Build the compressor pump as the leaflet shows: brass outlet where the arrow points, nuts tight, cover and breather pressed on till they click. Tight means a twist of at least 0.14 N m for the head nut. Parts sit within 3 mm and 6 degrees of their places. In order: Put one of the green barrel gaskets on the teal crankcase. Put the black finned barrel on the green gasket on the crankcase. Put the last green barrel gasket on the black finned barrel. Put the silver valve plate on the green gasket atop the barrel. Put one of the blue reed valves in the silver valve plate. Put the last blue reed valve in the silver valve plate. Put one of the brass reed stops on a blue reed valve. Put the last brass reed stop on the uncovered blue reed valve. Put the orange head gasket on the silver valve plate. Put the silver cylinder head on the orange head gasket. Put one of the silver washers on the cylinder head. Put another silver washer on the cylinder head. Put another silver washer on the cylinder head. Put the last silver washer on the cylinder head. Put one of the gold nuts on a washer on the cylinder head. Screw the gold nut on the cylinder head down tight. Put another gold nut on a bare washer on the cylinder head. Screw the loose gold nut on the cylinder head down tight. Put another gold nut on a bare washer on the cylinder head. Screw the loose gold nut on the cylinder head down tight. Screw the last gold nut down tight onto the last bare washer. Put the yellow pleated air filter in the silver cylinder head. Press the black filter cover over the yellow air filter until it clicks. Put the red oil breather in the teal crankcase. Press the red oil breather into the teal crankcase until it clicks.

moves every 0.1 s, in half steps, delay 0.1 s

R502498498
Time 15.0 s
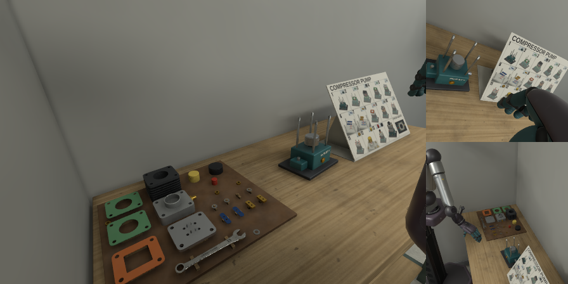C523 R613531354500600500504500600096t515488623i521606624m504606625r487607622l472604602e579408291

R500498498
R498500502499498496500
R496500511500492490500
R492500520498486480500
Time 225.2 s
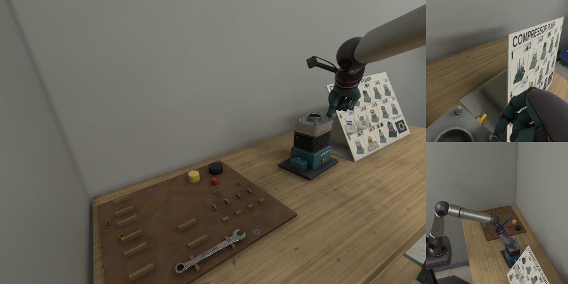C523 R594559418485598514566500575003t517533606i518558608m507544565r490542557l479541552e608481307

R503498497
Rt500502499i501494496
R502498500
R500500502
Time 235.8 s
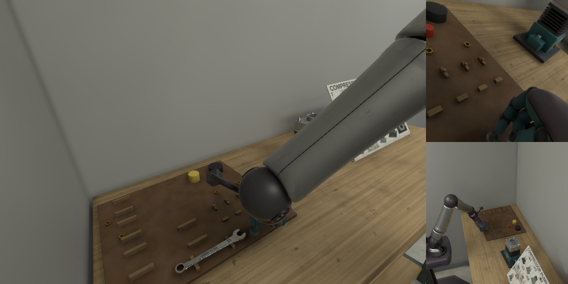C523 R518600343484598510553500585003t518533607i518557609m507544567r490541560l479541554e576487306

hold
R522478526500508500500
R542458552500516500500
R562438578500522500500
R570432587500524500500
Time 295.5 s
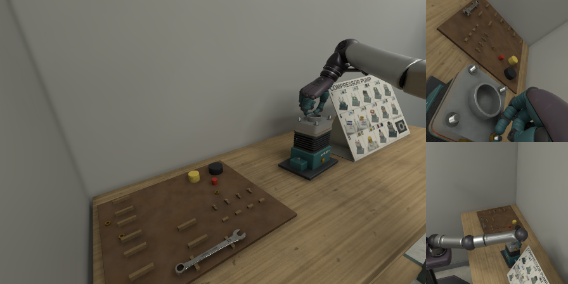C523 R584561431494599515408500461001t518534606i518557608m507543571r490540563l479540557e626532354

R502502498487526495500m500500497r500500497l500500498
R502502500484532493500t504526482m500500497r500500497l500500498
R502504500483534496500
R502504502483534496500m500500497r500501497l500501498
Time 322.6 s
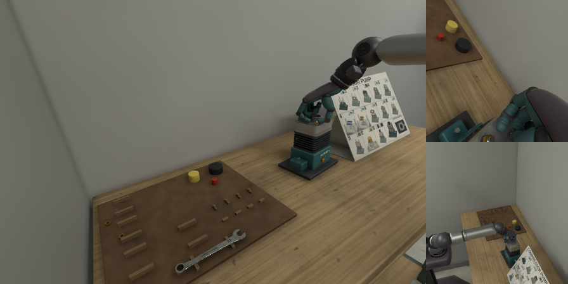C523 R577562410500600500415500552008t516530607i518562607m507544574r490540566l479540559e652507326

hold
Rt504502499
hold
hold
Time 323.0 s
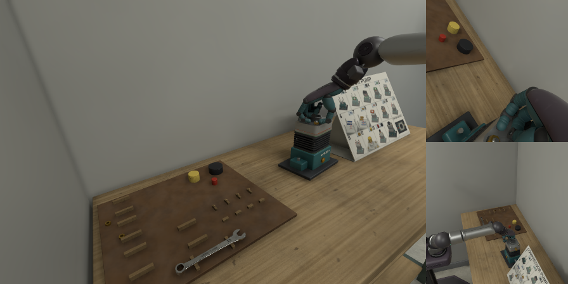C523 R577561409500600500415500552009t516529607i518563607m507544574r490540566l479540559e652506325

R485498487t504503498
R481498480
R497498470t503504498
R522498471
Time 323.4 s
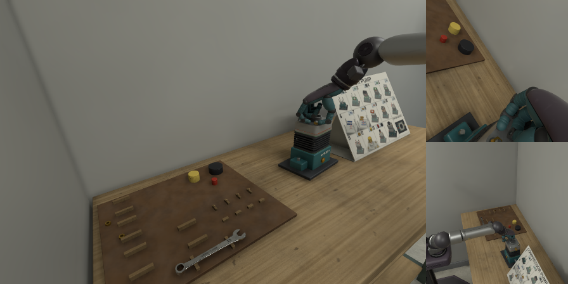C523 R575562407500600500415500552010t519529607i518563607m507544574r490540566l479540559e652506324

R536498486t499501500
R528498506t498499501
R521498520t498498501
R521500528t498499500
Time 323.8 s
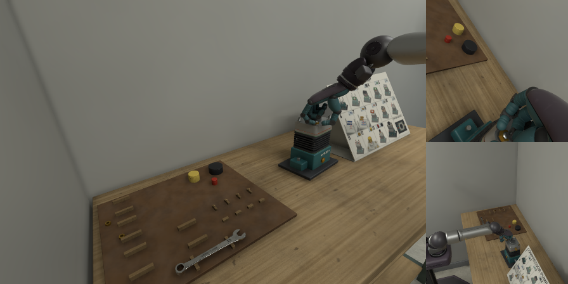C523 R578561404499600500414499552007t519532606i518564608m507544574r490540566l479540559e654505321

R503500534i500498500
R478500529t499500500i500496499e479514535
R465498510e481506525
R473500488i500499500
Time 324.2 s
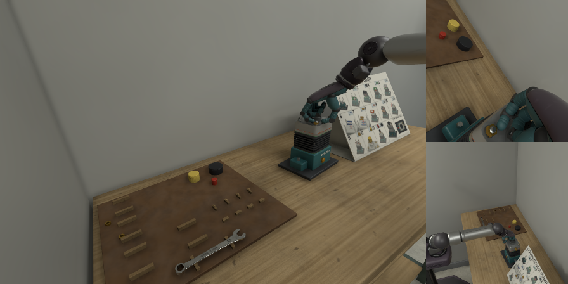C523 R579561410500600500415500552008t517531606i518563608m507544574r490540566l479540559e653507324

R480498474
R481498467t503502499i500501500
R496498464t505501499
R519498465t505502499
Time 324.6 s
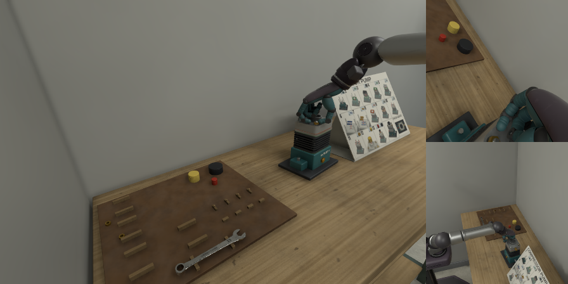C523 R576561408500600500415500552009t514529607i518563608m507544574r490540566l479540559e652506324

R531498485t503502499
R530500506t500501500
R521500520t499500500
R518500527i500498500
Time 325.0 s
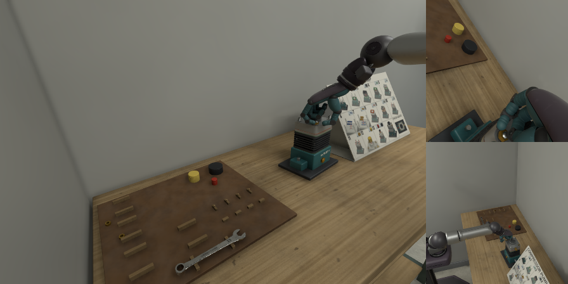C523 R578561404500600500415499552008t519531606i518565608m507544574r490540566l479540559e655505321

R501500533t499499500
R475498528i500496499
R465498510i500497499
R473500488i500499499
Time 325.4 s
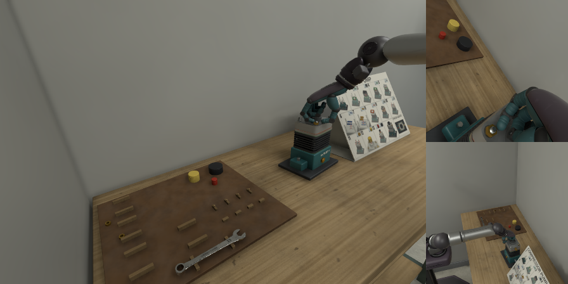C523 R579561410500600500415500552008t518531606i518563608m507544574r490540566l479540559e653507325

R480498474
R479498468t503502499i500501500
R496498464
R519498465e527496472
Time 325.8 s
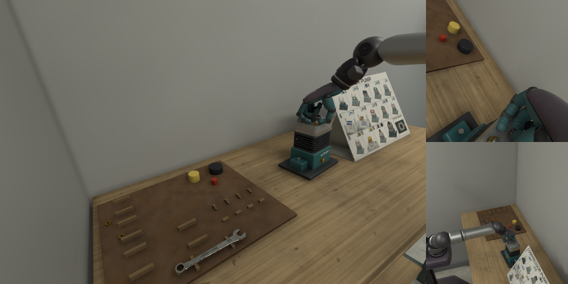C523 R576561408500600500415500552009t515529608i518563607m507544574r490540566l479540559e652506324

R531498485t502503498
R530498506t500501500
R521500520t499500500
R520500526i500498500
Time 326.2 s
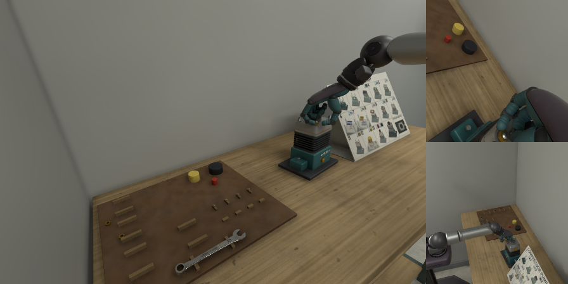C523 R578561405500600500414499552008t518532606i518565608m507544574r490540566l479540559e655506322

R501500531t499499500
R478500529i500496499
R465500510
R471500488
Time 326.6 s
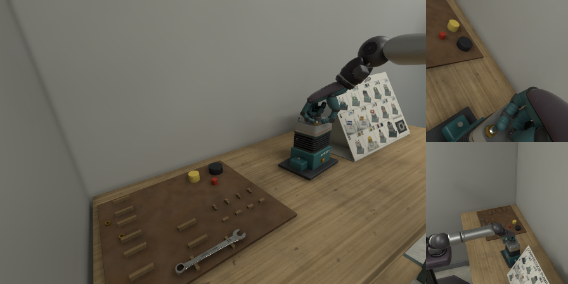C523 R579561410500600500415500552007t517531606i518563608m507544574r490540566l479540559e653507325

R479498472t501501500i500501500
R481498467i500501500
R496498464t505502499
R519498465t505503499
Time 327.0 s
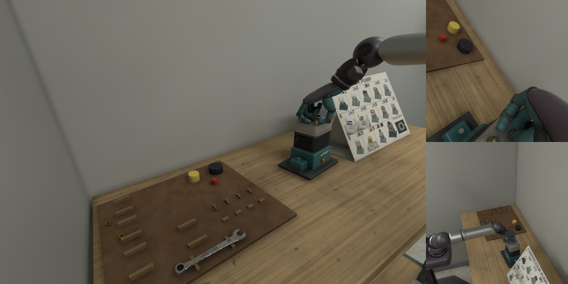C523 R576562408500600500415500552009t514529607i518563608m507544574r490540566l479540559e652506324

R531498485t503502499
R530498506t500501500
R521498520t499499500
R520500526
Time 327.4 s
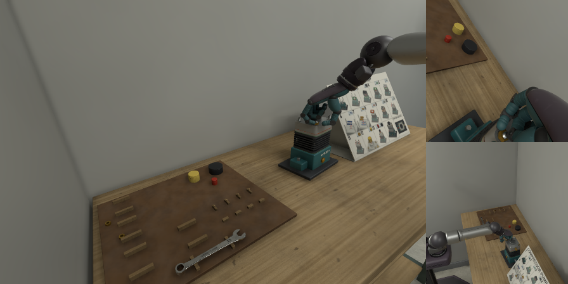C523 R578561404500600500415499552008t519532606i518565608m507544574r490540566l479540559e655505321

R501500531t499499500i500497499
R475500528i500496499
R466498512i500496499e481506525
R473498490i500499500
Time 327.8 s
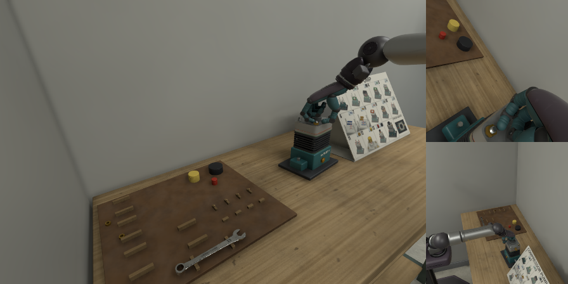C523 R579562410500600500415500552008t518531606i518563608m507544574r490540566l479540559e653507324

R480498474i500501500
R480498465
R496498462t504502499
R519498465t504503498
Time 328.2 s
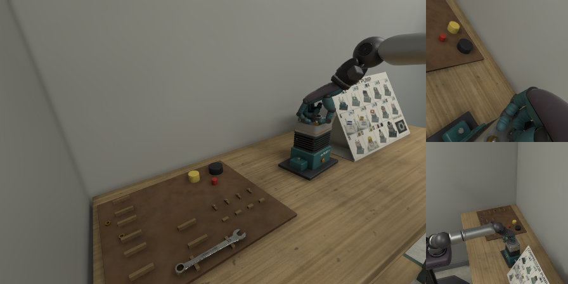C523 R576562408500600500415500552009t515529608i518563608m507544574r490540566l479540559e652506324

R531500485
R530500506t500501500
R521500520t499499500
R521500528
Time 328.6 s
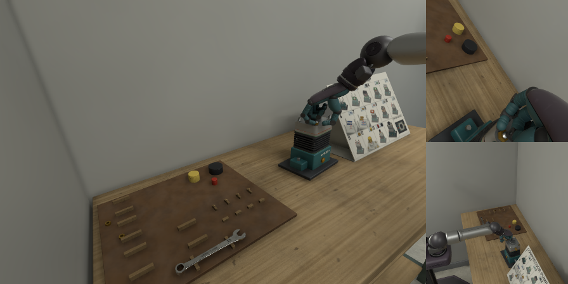C523 R578561404500600500415500552007t519532606i518564608m507544574r490540566l479540559e655505321

R503500534t499499500
R478500529i500496499
R465498510
R471498488i500499500
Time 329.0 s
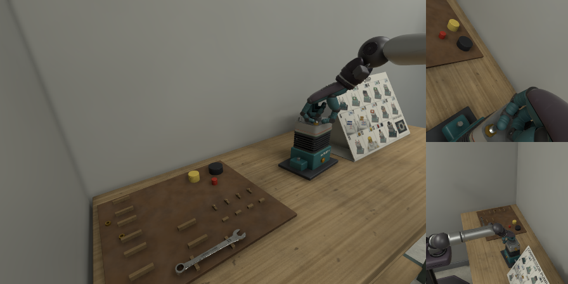C523 R578562410500600500415500552008t517530606i518563608m507544574r490540566l479540559e652507326

R480498474
R479498468
R496498464t505502499e514492479
R519498465t505503499e524496470
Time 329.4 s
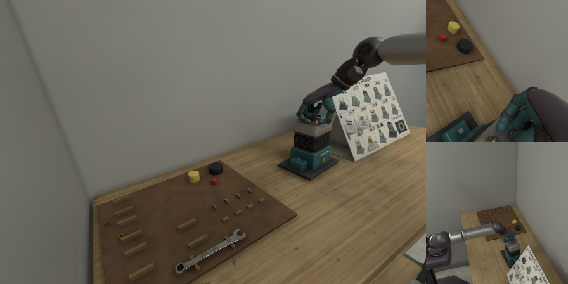C523 R576562408500600500415500552009t514529607i518563608m507544574r490540566l479540559e652506324

R531500483
R530498506t500501500
R521498520t499499500
R521500528
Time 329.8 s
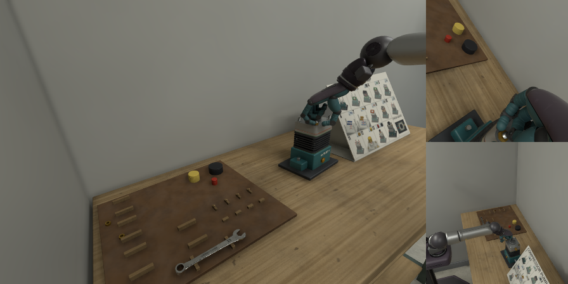C523 R578562404500600500414500552007t519532606i518563608m507544574r490540566l479540559e655506321

R503500534
R478500529
R465498510
R473498490
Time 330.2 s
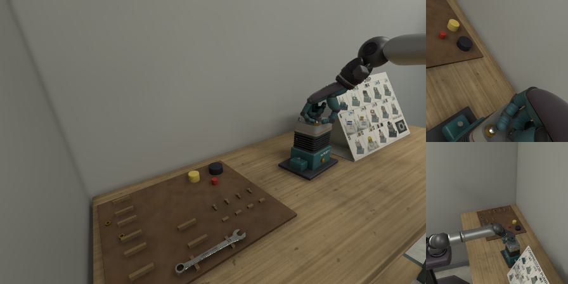C523 R579562410500600500415500552008t518531606i518563608m507544574r490540566l479540559e653507325

R487498480
hold
Rt502502499
Rt503502498
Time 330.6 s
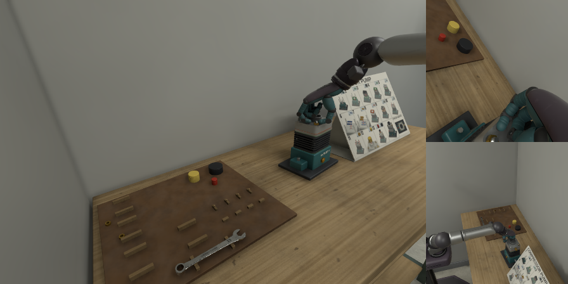C523 R577562409500600500415500552009t516529607i518563608m507544574r490540566l479540559e652506325

Rt503503498
hold
Rt504504498
R486498491
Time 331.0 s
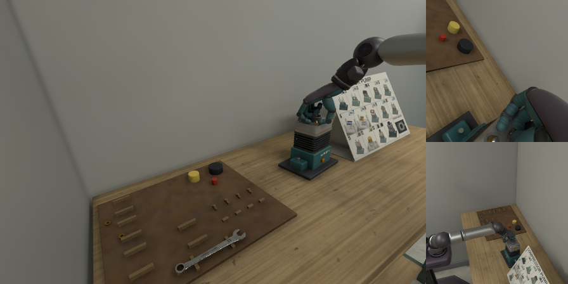C523 R577562409500600500415500552009t516529607i518563608m507544574r490540566l479540559e652506325

R478498482t504504497
R490498472t504505497
R513498466
R528498479
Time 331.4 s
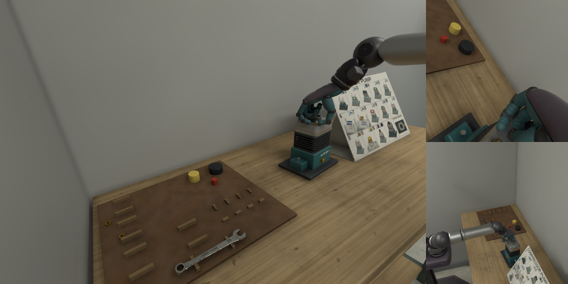C523 R575562407500600500415500552009t518529607i518563608m507544574r490540566l479540559e652505324

R533498499t499499501
R524498517t498498502e510516510
R522500526
R510498535
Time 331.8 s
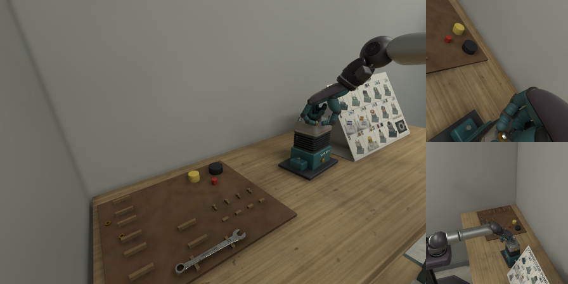C523 R578562405500600500414500551006t519532606i518563608m507544574r490540566l479540559e654505321

R491500541t499499500
R477500528
R471500496
R478498476
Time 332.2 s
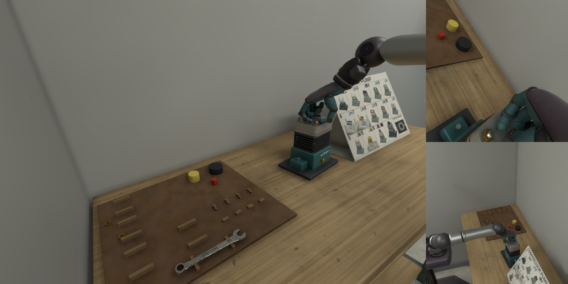C523 R578562411500600500415500552007t518531606i518563608m507544574r490540566l479540559e652508326

R477498468
R490498465t504501499
R512498461
R525498474t505503498
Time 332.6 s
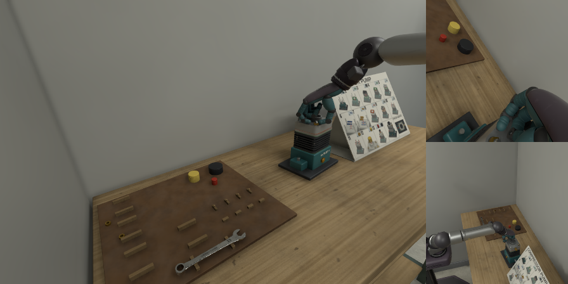C523 R576562407500600500415500552009t514529608i518563608m507544574r490540566l479540559e652506324

R531498499t501501499
R522498518t499500500
R522500526
R512498534i499501500
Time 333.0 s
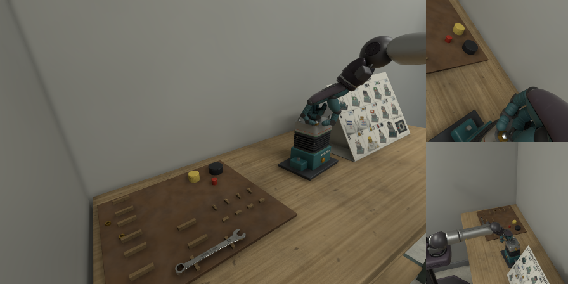C523 R578562405500600500414500551007t518531606i518562608m507544574r490540566l479540559e654505321

R491498545
R482498539e480510529
R486498521i498505502
R479500480
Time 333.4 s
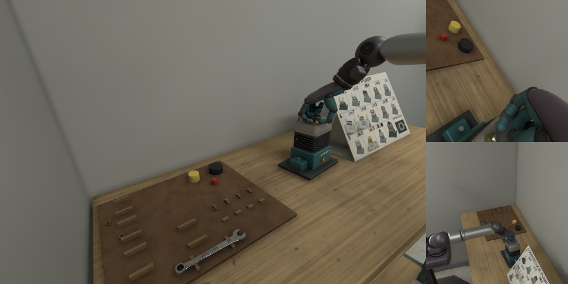C523 R578561410500600501415500552007t518531606i518562607m507544574r490540566l479540559e652507325

R477498468
R487498476i500499500
R504498489t503502498
R512498499t503503498
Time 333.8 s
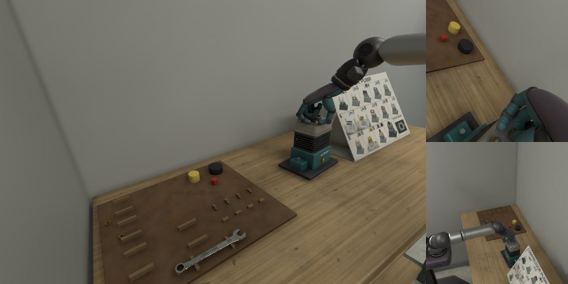C523 R576562407500600500415500552010t516529608i518563608m507544574r490540566l479540559e653506324

R513498501t502503498
Rt501503499
hold
hold
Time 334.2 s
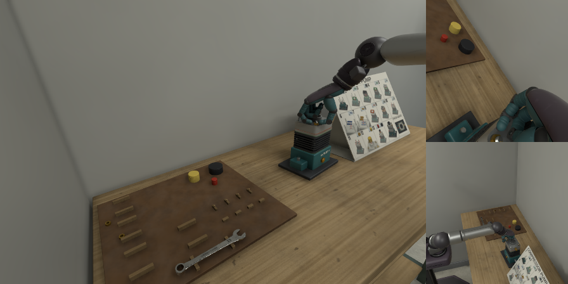C523 R577562407500600500415500552007t519532606i518563608m507544574r490540566l479540559e653506324

R502498498500478500500
R502500498500456500500
R502500500500438500500t499499500
R500500498500436500500t499499501
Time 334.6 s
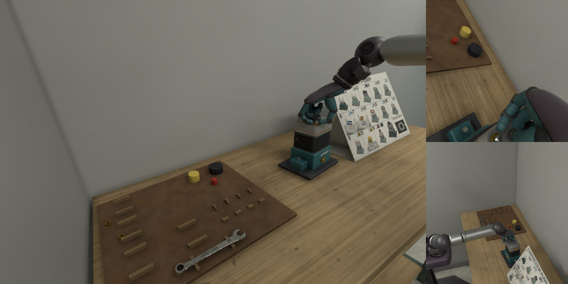C523 R578562407500600500408500539006t519532606i518563608m507544574r490540566l479540559e654509326

R499498496500454500500
R499498496
Rt500499500
hold
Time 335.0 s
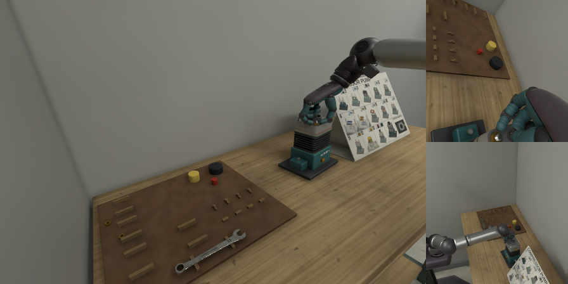C523 R578562407500600500401500515007t518532607i518563608m507544574r490540566l479540559e654517333

hold
R498500498500472500500e488528529
R496500499500446498500
R496500499500424500500
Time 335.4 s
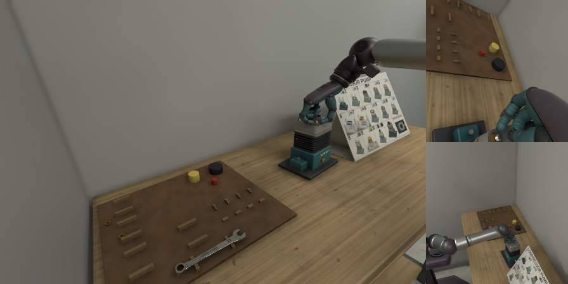C523 R577562407500600500400500502007t518531606i518563608m507544574r490540566l479540559e652520337

R495500497500420500500
R499498494500418500500
R499498494500422498500
R499498496500444498500
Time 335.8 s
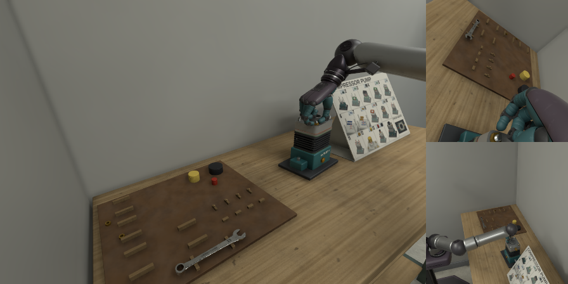C523 R577562407500600501408500462008t518531606i518563608m507544574r490540566l479540559e645526344

hold
hold
hold
Rt498500500
